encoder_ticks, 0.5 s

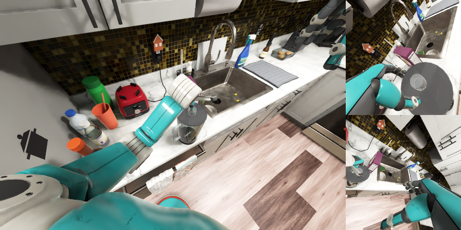R joints 117 40 -61 108 -91 113 -114, 299 -107 501, 0 0 -100, 100 0 0, 63, tips 10 -8 81, 14 69 82, 3 70 83, -8 70 80, -19 69 68. L joints 37 5 -29 107 1 -100 50, 394 43 254, 9 -20 -98, -95 -30 -3, 46, tips 10 -3 82, 16 -59 83, 4 -59 83, -6 -26 44, -14 -26 40. Torso joints 556. Camera 95 21 562, 60 18 -78, 29 -96 0
3383,2506,1351,3282,1008,3334,749,63,10,-8,81,14,69,82,3,70,83,-8,70,80,-19,69,68,2465,2102,1722,3262,2058,905,2618,46,10,-3,82,16,-59,83,4,-59,83,-6,-26,44,-14,-26,40,556

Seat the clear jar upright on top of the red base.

3381,2506,1350,3282,1006,3332,749,63,10,-8,81,14,69,82,3,70,83,-8,70,80,-19,69,68,2266,2173,1858,3450,2223,1104,2628,47,10,-3,82,16,-59,83,4,-59,83,-6,-26,44,-14,-26,39,556
